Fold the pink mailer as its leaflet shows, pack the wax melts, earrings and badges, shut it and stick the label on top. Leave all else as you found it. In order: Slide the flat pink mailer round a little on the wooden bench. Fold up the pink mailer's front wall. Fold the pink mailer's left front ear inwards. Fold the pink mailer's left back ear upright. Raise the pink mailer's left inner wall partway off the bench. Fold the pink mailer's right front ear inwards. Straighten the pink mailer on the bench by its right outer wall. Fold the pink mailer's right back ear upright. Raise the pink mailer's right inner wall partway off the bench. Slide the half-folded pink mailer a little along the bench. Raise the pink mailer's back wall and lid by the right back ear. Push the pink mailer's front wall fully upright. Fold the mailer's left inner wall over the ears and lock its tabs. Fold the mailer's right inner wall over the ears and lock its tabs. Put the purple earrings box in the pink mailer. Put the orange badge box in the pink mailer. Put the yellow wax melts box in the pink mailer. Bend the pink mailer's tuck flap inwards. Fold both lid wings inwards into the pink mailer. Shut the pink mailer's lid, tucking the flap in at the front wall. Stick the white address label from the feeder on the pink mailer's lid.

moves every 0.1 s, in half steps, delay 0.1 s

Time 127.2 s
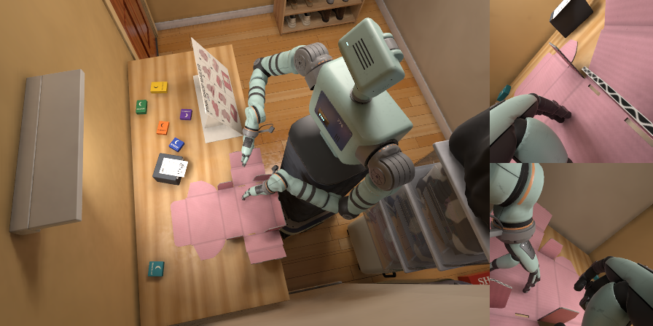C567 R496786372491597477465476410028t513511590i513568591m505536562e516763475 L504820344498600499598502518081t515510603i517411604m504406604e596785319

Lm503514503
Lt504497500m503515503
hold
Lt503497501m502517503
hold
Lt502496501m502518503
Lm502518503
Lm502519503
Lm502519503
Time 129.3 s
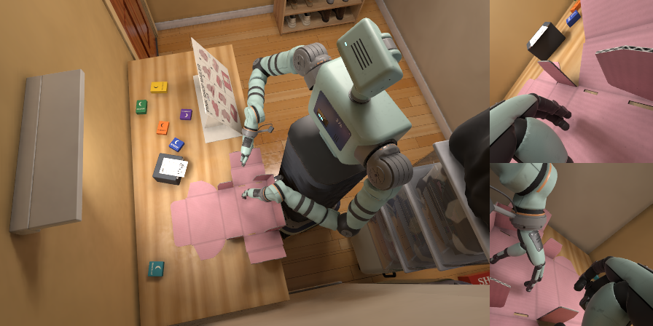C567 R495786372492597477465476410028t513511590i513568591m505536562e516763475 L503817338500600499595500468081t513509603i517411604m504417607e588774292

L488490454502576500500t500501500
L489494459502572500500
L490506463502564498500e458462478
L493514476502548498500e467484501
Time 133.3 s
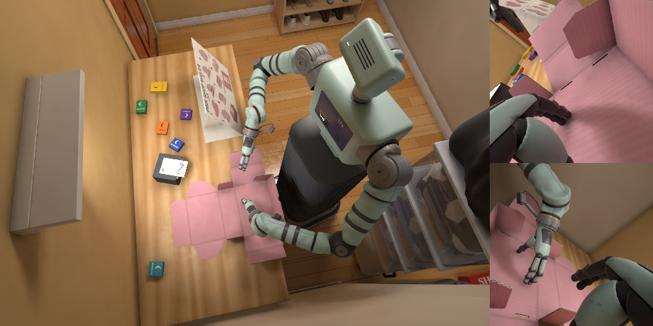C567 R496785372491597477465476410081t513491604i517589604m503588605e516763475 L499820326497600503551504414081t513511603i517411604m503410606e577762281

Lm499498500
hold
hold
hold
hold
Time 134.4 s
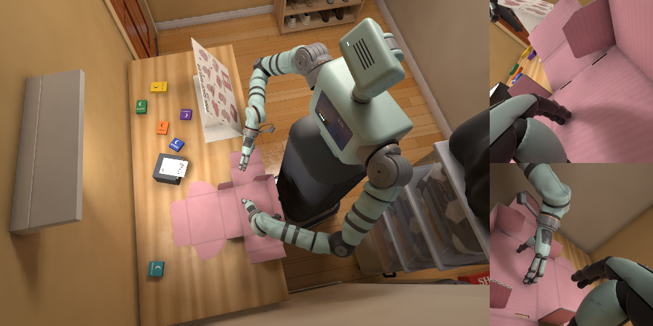C567 R496786372492597477465476409081t513490603i517588605m503588605e515763474 L499820326498600502551503414081t513511602i517411604m503410605e576762281

R463498473508488500500i500486500m500488500 Lt502493502
R461498471509488498500t500508500i500488500m500488500 L500522502t503491503
R461500471509488498500t500505499i500489500m500488500
R461500473509488498500t500503498i500488500m500488500 Lt502492502
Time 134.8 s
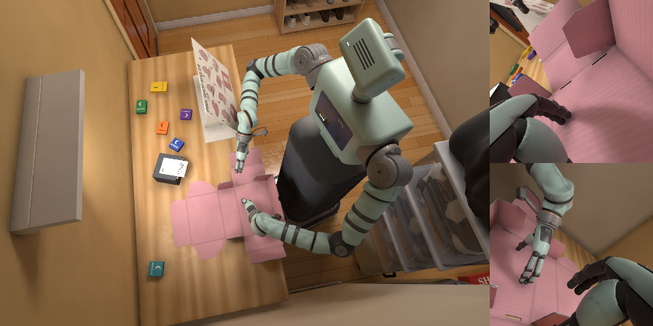C567 R489786366494598483473482405056t513504605i517572605m503573605e505758466 L499820326498600502551503414081t513511603i517411604m504410605e576762281

R463500473509488498500t500508499i500495500m500493500
R461500471509488498500t500511500i500495500m500495500 Lt502493501
R461502471509486498500t500504500i500496500m500498500 Lt501494501m499500502
R463502473507486497500i500499500m500499500 Lt501496500
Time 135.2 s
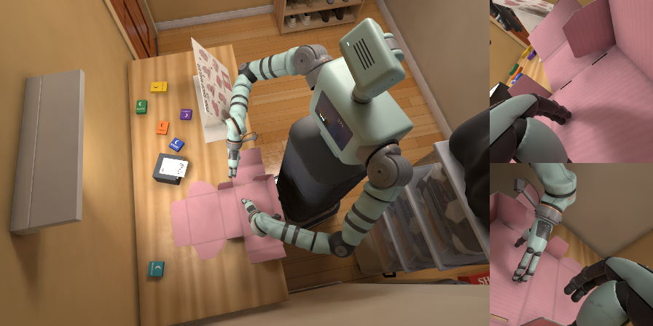C567 R482786361496599489481488403040t513511604i517564605m503564605e498754460 L499820326498600502551503414081t513510603i517411604m504410605e576762281

R464510476507488497500t500503500i500499500m500498500
R468520479508488500500t500508499i500495499 L501522504
R475528482508488500500t500501500i500499500m500499500
R480536487509488498500t500501500m500499500 Lt501496501m498500501
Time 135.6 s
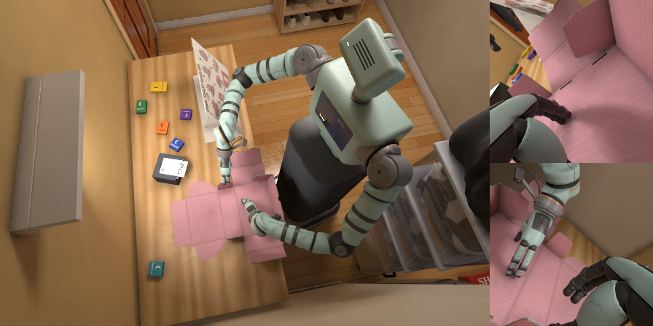C567 R475789355499600495491495401033t513515604i517560605m503562605e493751451 L499820326498600502551503414081t513509603i517411604m504410605e576762281

R487540493506492499500m500501500 Lm498500501
R495542497504496501500t500501500m500501500
R496542501m500501500 Lt500496501
R498542502 L502520502
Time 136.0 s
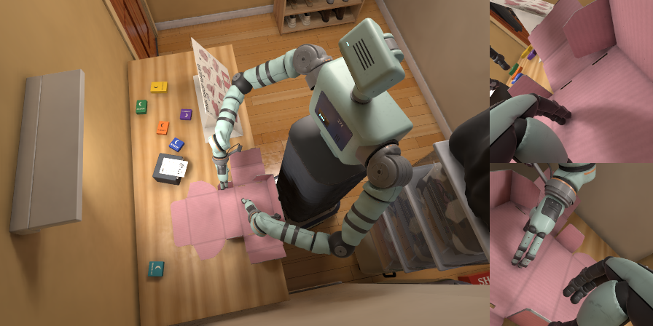C567 R473799353500600500497500400032t513516604i517561605m503562605e494753445 L499820326498600502551503414081t513510603i517411604m504410605e576762281

R498542500m500499500
R498542502 Lm498500502
R500530502
hold
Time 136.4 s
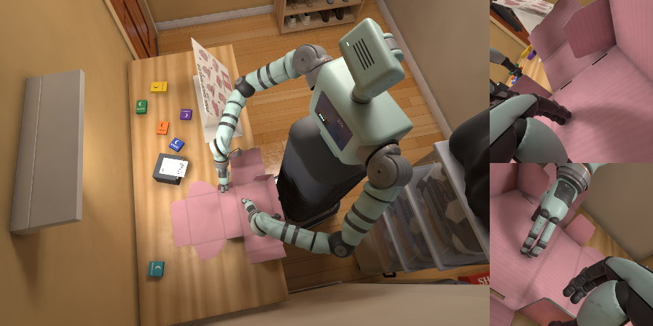C567 R472807353500600500497500400032t513517604i517561605m503562605e496756444 L499820326498600502551503414081t513510603i517411604m504410605e576762281

hold
Rt500501500i500499500m500499500
Rt500505500i500495500m500495500
hold
Rt500504500i500495500m500495500
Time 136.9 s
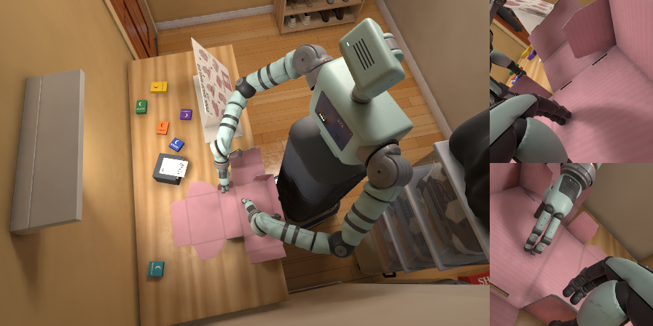C567 R473809353499600500497500400026t513519604i517558605m503558605e496757444 L499820326498600502551503414081t513509603i517411604m504410605e576762281

Rt500504500i500495500m500495500
Rt500504500i500495500m500495500
Rt500504500i500494500m500495500
Rt500504500i500494500m500495500
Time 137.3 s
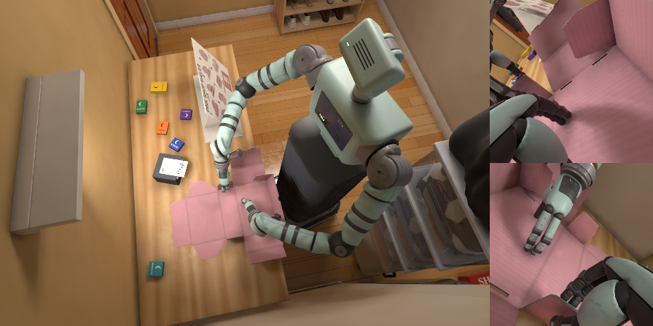C567 R473809353499600500497500400016t513524604i517552605m504552605e496757444 L499820326498600502551503414081t513509603i517411604m504410605e576762281

Rt500504500i500494500m500495500 Lm498500501
Rt500504500i500494500m500495500
Rt500504500i500494500m500495500
Rt500505500m500495500
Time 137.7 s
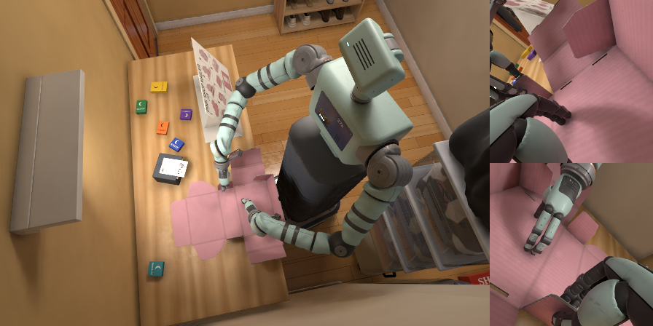C567 R473809353499600500497500400006t513528604i517546606m504547605e496757444 L499820326498600502551503414081t513510603i517411604m503410605e576762281

Rt500505500m500496500
Rt501508497i500494497m500497498
Rt502520491i499487494m500494496
Rt504530484i498482490m501490494
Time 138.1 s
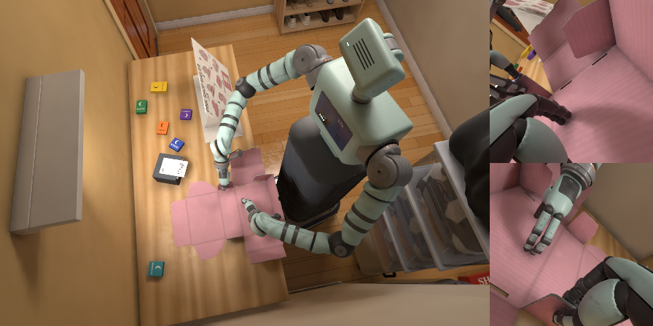C567 R473809353499600500497500400000t513530605i517540605m503544605e496757444 L499820326498600502551503414081t513510603i517411604m503410605e576762281

Rt504531483
Rt505531484i498482490m501490495 Lm498499502
Ri497481489m499489494 Lt500496501
hold
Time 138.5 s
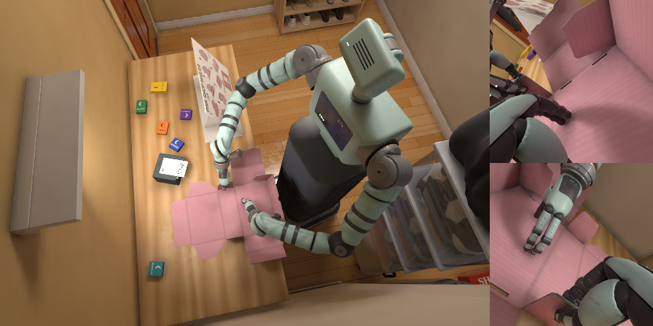C567 R473809353499600500497500400000t513532604i518540605m507543605e496757444 L499820326498600502551503414081t513509603i517411604m503410605e576762281

hold
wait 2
R497498503
R497498505 Lm498499501
hold
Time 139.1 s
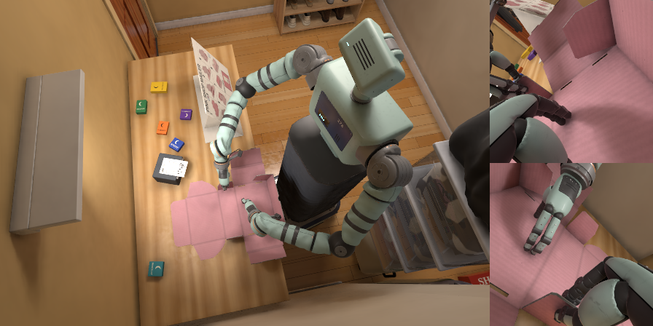C567 R473809353499600500497500400000t513532604i518540605m507543605e496757444 L499820326498600502551503414081t513509603i517411604m503410605e576762281

R500498502500500498500t506530484
hold
R498498502
Rm497488493
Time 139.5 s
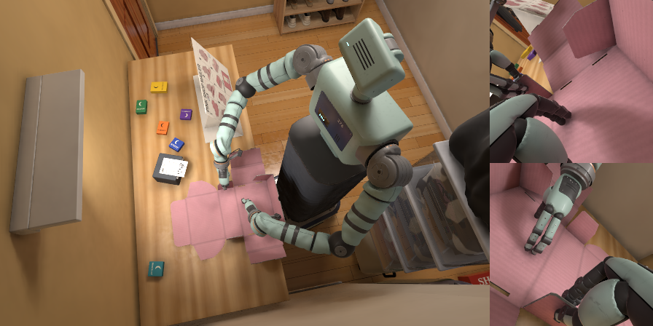C567 R473809354500600500497500400000t513531604i518540605m507543605e496757444 L499820326498600502551503414081t513509603i517411604m503410605e576762281

Lt499496500
hold
Rt507530484i497481490m499489494
L502520502
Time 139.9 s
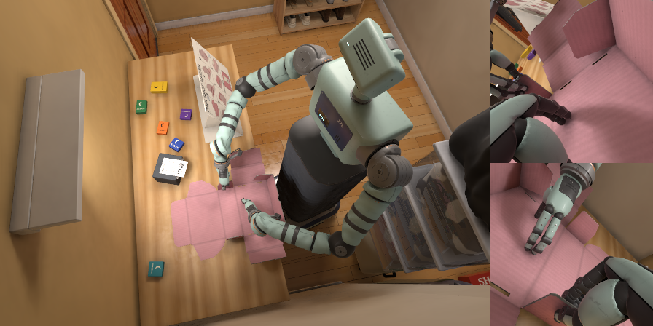C567 R473809354500600500497500400000t513531604i518540605m505543605e496757444 L499820326498600502551503414081t513509602i517411604m503410605e576762281

hold
hold
Rm498488493
hold
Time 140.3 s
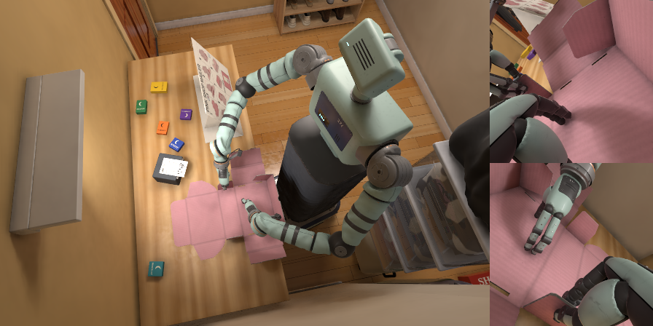C567 R473809354500600500497500400000t513531604i518540605m506543605e496757444 L499820326498600502551503414081t513509602i517411604m503410605e576762281

R507496504501498506500 Lt500496501
R515490505501496513500m501490495
R521490505500496516500 Lm498501501
R526490504500496516500
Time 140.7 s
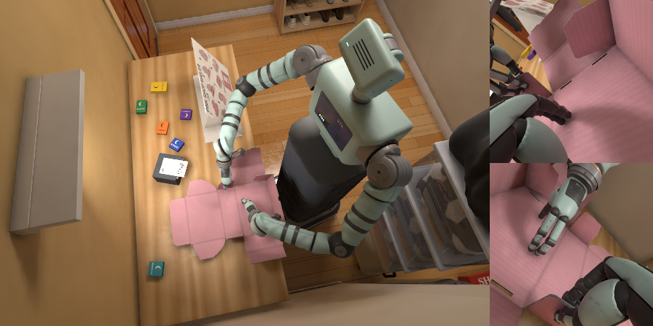C567 R475808354491600500500500400000t512531604i518540605m504543605e497758447 L499820326498600502551503414081t513509602i517411604m504410605e576762281

R529492506503496515500
R532494505503496515500t508531483m500490494
R532496505502496517500
R532498505502496517500 Lm497500502
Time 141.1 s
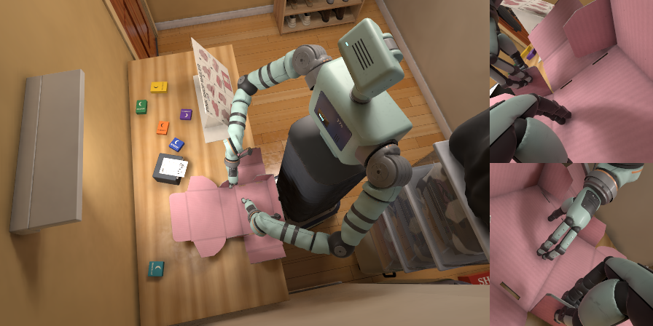C567 R480807355478598501503502400000t512531604i517540605m503543605e500760449 L499820326499600502550502414081t513509602i517411604m504410604e576762281

R532502505503496515500m501491496
R532504505503496515500 Lm496501502
R532508505503496515500m502492497 Lm496501502
R530510504503496515500
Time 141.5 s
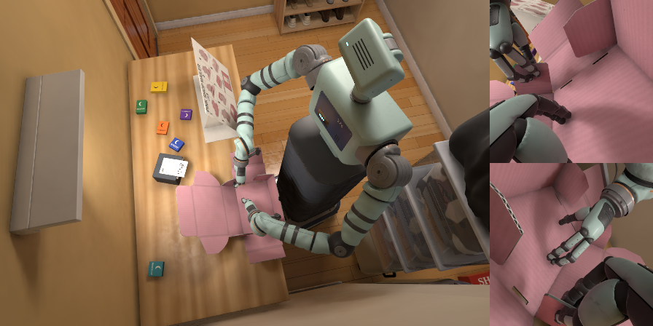C567 R486808356465594502506504400000t512531604i517540605m501543605e503763451 L499820326499600502550502414081t513509603i517411604m504410605e576762281

R530514504503498515500
R528516504502498517500 Lm496502502
R526518504502498517500
R524520503503498515500 Lm496502502
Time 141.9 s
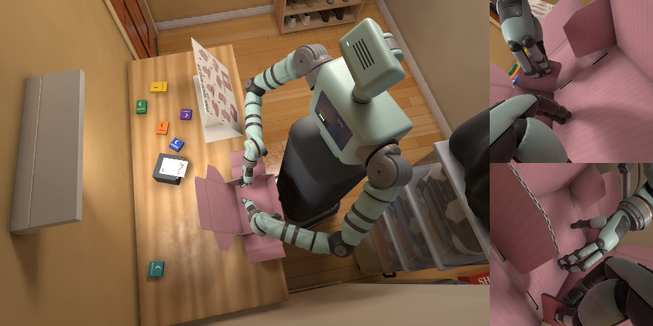C567 R491810356453588502507506400000t513531604i518540605m503542605e509768451 L499820326498600502550502414081t512509603i517411604m504410605e576762281

R522522503505498515500 Lm496502502
R518522502505498515500
R512516503502498509500 Lm496502502
R506508501
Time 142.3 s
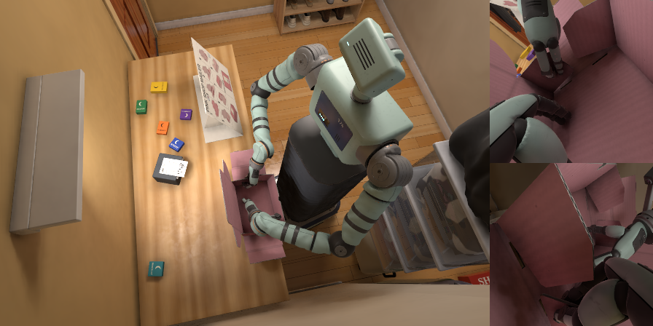C567 R494814357443582503508509401000t513531604i518540605m503541605e513771451 L500820326498600502550503414081t512509603i517411604m503409605e576762281

Lm496503502
hold
Lt501496501
hold
R502504502
R502508502 Lt502496501m496503502
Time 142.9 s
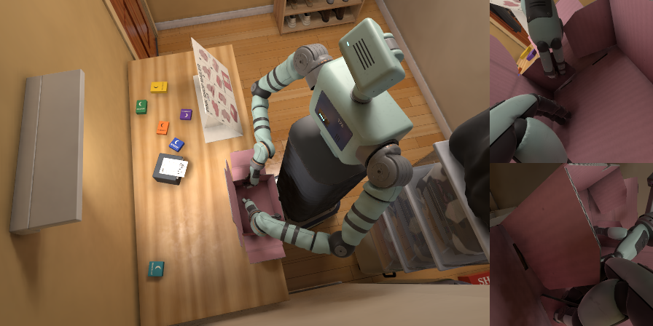C567 R494814357443582503508509401000t513531604i518540605m503541605e513771451 L500820326498600502550503413081t512509603i517411604m503410605e576762281

R502514500
R502516500
R502514502
R500512502
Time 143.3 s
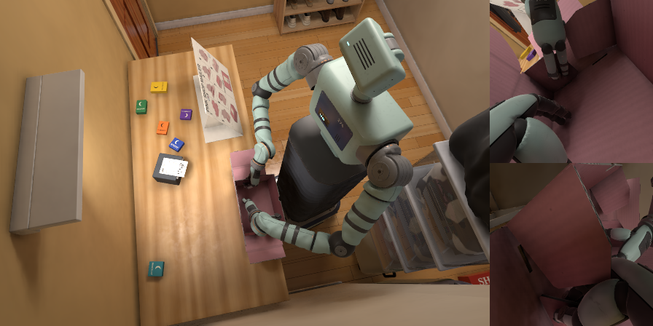C567 R495816357443582503508509401000t514531604i518540605m503541604e514772451 L500820326498600502550503413081t512509603i517411604m503410605e576762281

R500512502
Lm497504502
Lt503497501
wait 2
R500514502
Lt504496501
R500514502t504530484i498480488m501492495
hold
R498514502
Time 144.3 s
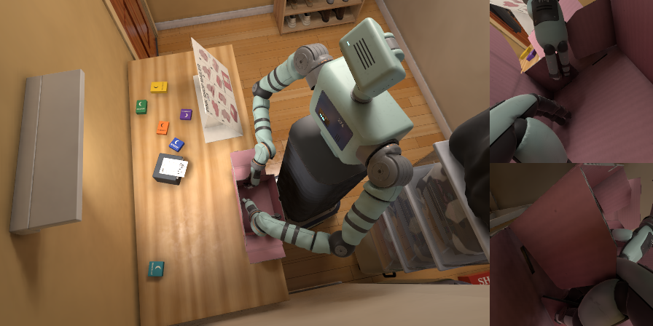C567 R495816357443582503508509401000t511531604i517540605m502541604e514772451 L500820326498600502550503413081t512509603i517411604m503410605e576762282

R498514502
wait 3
Lt504497500
Lm498504501
hold
Lt504497501
Lm498505502
hold
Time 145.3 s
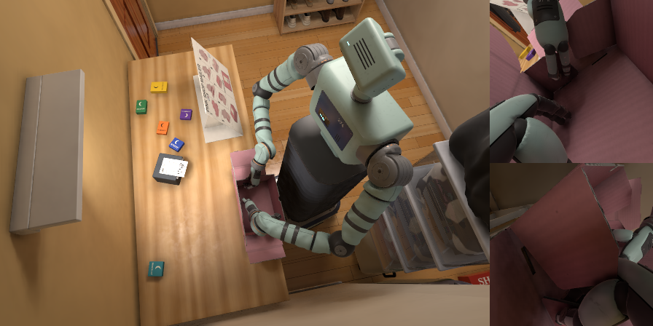C567 R495816357443582503508509401000t511531604i517540605m502541604e515772451 L499820326498600502550502413081t513509603i517411604m503410605e576762282

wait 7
Lm498505503
hold
hold
hold
hold
Lt503497500
R498514502
hold
hold
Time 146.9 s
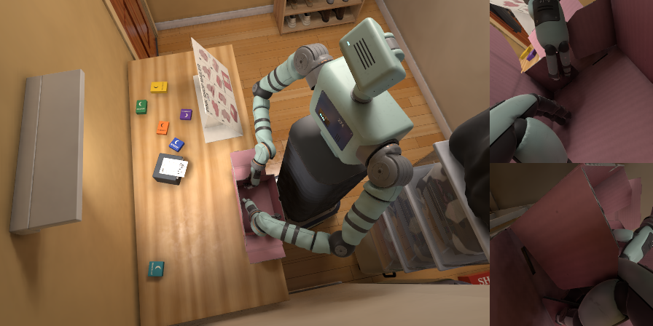C567 R495816357443582503508509401000t511531604i517540605m502541604e515772451 L500820326498600502550503414081t514508602i517411604m503410605e576762282

Lm498505502
hold
Lt500496502i500502501m498505501
L503484497498490498500t499488503i500511501m500508500
L508434493502482500500t499488502i500516501m500512500
L513394495507478506500t499487500m501510499
L525384497508478508500i500504500m500511500
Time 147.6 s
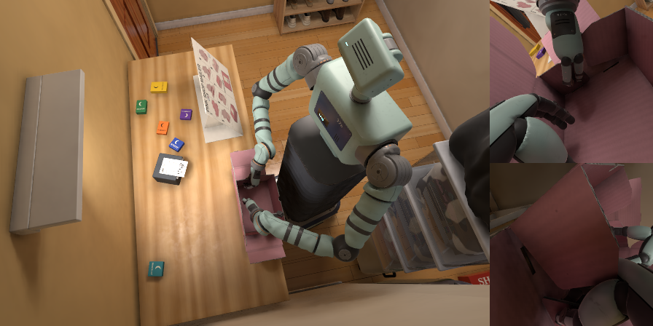C567 R495817357443582503508509401000t511530604i517539604m502541603e515772451 L501808325496600504559506420059t513496605i517426605m503421605e581758275

L554412506508478508500t499498500i500504500m500505500
L585452515510478508500t500499500m500505500e595502476
L604480519510478508500t500494500i500505500e618516493
R497514503 L610496520511480506500t500501500i501500500m500501500e627518507
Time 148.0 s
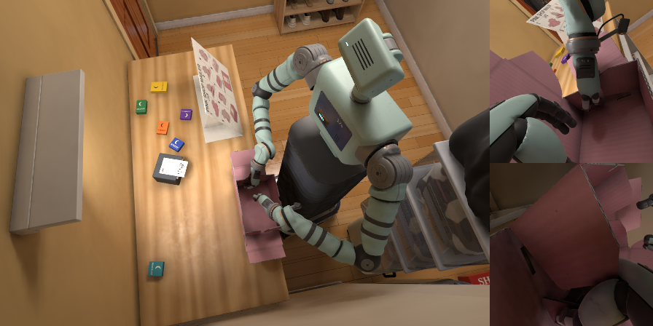C567 R495817357443582503508509401000t511530604i517539604m502541603e515773451 L518795328487599509571516431049t513491604i517430605m503428605e601757269

L582530516511480506500t500501500i501500500m500502500e615526527
L541572507510478508500t500502500
L500564500507484506500
R497516503 L470526496
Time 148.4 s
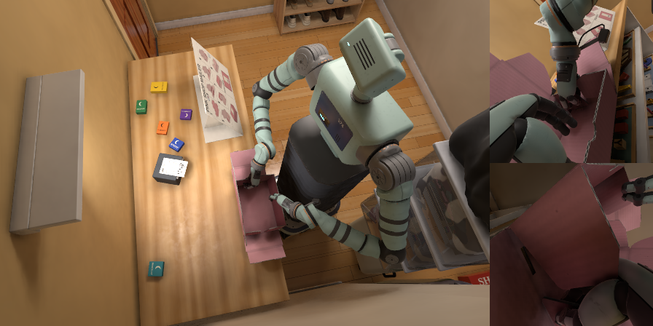C567 R495817357443582503508509401000t511530604i517539604m502541604e514772451 L528806329480597514579524444049t513492604i518430605m503430605e619764277

L462504496
L470500496
L482498498
Lt499499500
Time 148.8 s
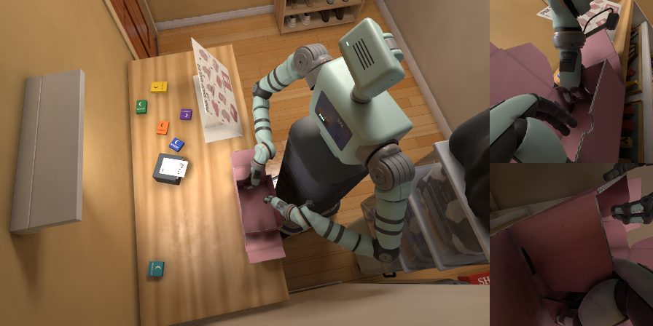C567 R495817357443582503508509401000t510530604i517539604m502541603e515772451 L523806329480597514579524444050t513492604i518430605m503430605e614764277

hold
Lt499498500
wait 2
L496500499t498498500
L494500501
L494500501t498498500
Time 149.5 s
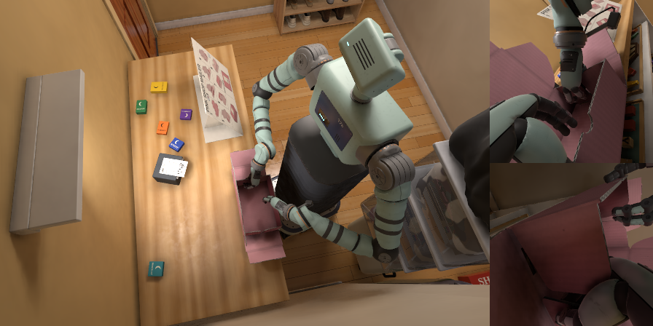C567 R495817357443582503508509401000t510530604i517539604m502541604e515772451 L522806328480597514579524444049t513492605i518430605m503430605e613765277

hold
Lt499498500
hold
R497516503502500500500
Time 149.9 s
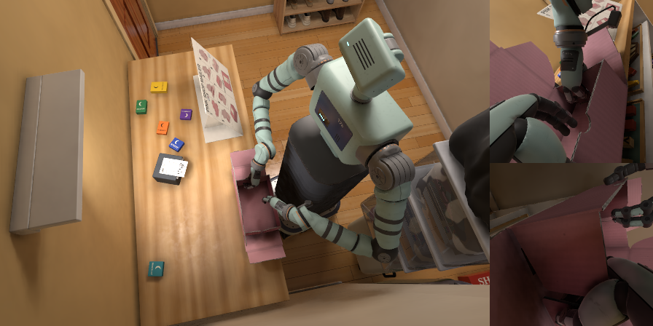C567 R495817357443582503508509401000t510530604i517539604m502541604e515772451 L522807328480597514579524444048t512491605i518430605m503430605e613765277

R499516504501502506500
R499516504498502510500
R499518504497502512500
R499516504500502510500
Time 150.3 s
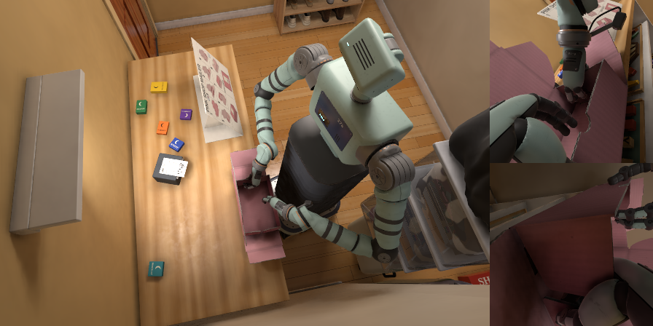C567 R495817357437577502506508400000t510530604i517539604m502541604e518774451 L522807328480597514579524444048t512491605i518430605m503430605e613765277

R497516503500500508500
R497516503500500508500
R497516503500500508500 Lt500499500
R497516503500500508500
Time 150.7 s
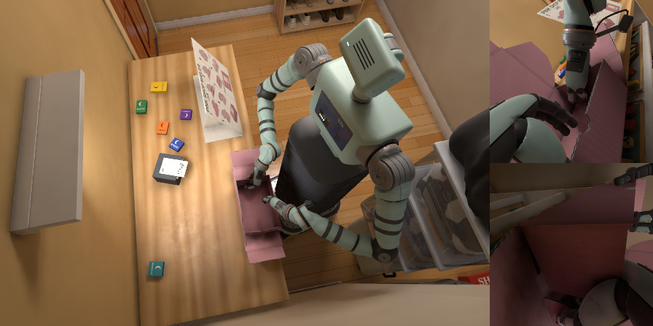C567 R495817357432574502505508400000t510530604i517539604m502541604e519775451 L522807328480597514579524444048t512491605i518430605m503430605e613765277

R497516503500500510500
R497518503498500510500
R497516503
R497516503501500506500 Lt501499500
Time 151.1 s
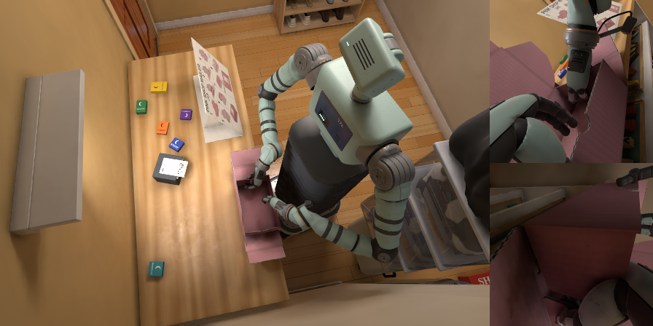C567 R495817357430571502505507400000t510530604i517539604m502541604e521776451 L522807328480597514579524444048t512491605i518430605m503430605e613765277

R497516503
hold
hold
Le506512511
Le515532536
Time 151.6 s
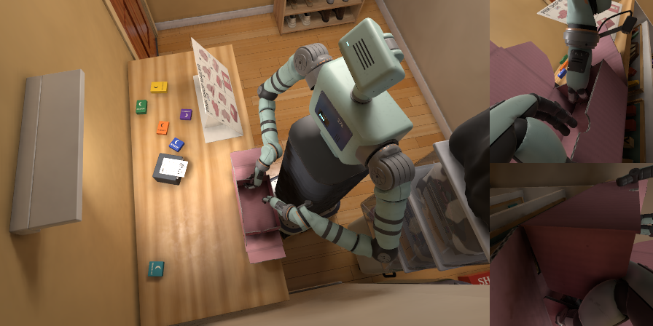C567 R495817357430572502504507400000t510530604i517539604m502541604e521776451 L522807328480597514579524444048t513491605i518430605m503430605e613766278

Le520544558
Le519546570
R497514503 Lt499500500e515544571
Le508528547
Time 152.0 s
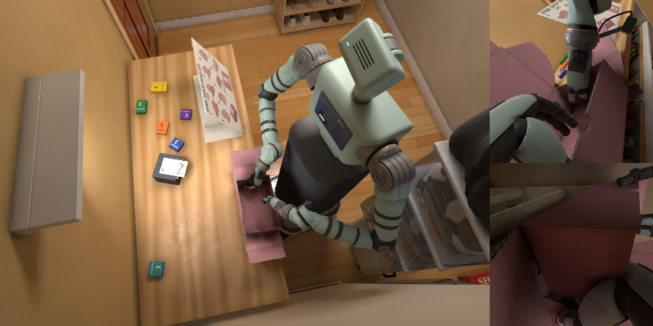C567 R495817357430571502504507400000t510530604i517539604m502541604e521776451 L522807328480597515579524444048t513491605i518430605m503430605e618775291

hold
hold
Lt499499499
hold
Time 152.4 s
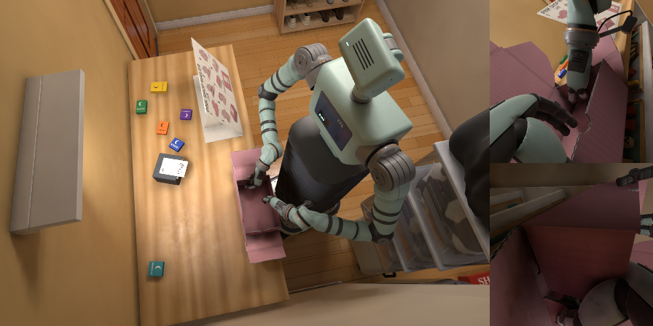C567 R495817357430571502504507400000t510530604i517539604m502541604e521776451 L522807329480597514579524444049t513491604i518430605m503430605e618776294

L500492498
L510470490
L516448481t499500500
L507438477
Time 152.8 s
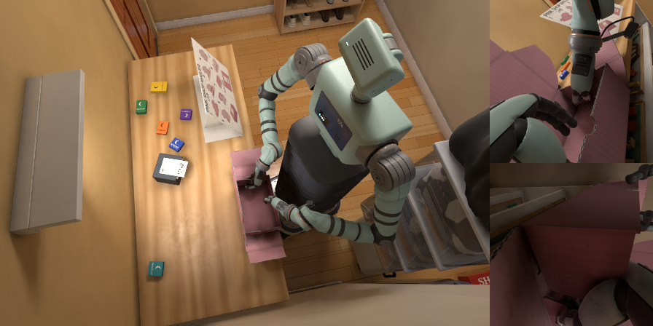C567 R495817357430571502504507400000t510530604i517539604m502541604e521776451 L524801326480597514579524444048t512490604i518430605m503430605e620774290

L494442464t500504501i500497500m500497500e488474461
L483458429t500505501i500495500m500495500e488466452
L476470396e488456444
L472476383e487456448
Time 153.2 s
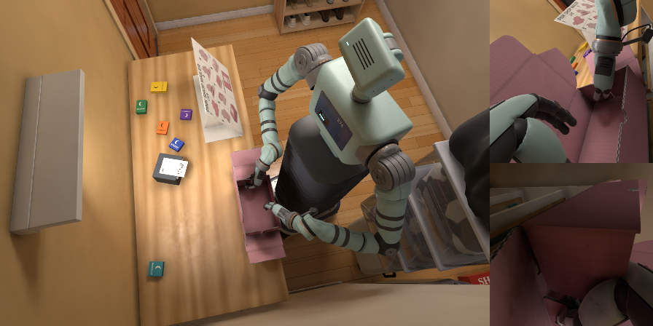C567 R495817357430571502504507400000t510530604i517539604m502541604e521776451 L521791311480597514579524444057t512495605i518426605m503426605e617766279

L477476382501496504500e494464462
L488478387505484515500e521484488
L499482391509474524500e540506515
R497514505 L509496393512470527500
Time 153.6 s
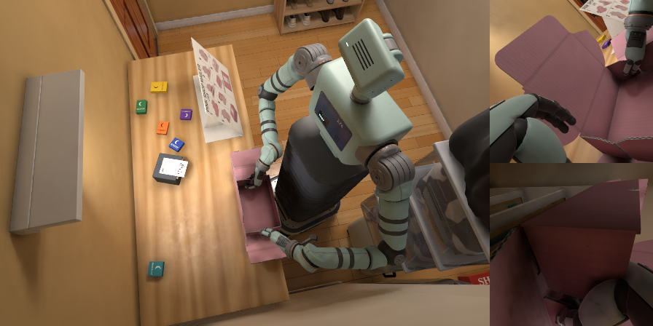C567 R495817356430571502505507400000t510530604i517539604m502541604e521776451 L518786289472595516581532451058t512496605i518425605m503425605e618761274

L513518396512468527500
L512552408510468527500
L511584431509470526500
L507608469506476520500
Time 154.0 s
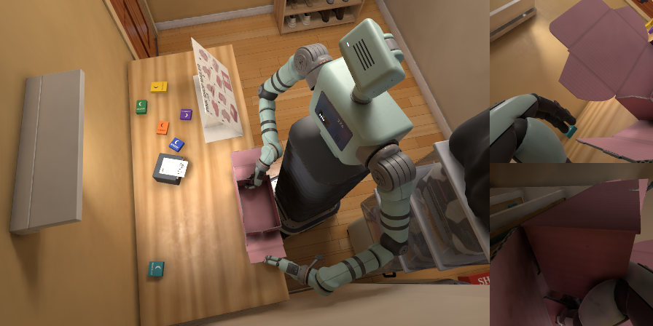C567 R495817356430571502505507400000t510530604i517539604m502541604e521776451 L521796265446583515580556476058t512496605i518425605m503425605e624771287

L500608500504484511500
L498564510
L499518506500498500500
hold
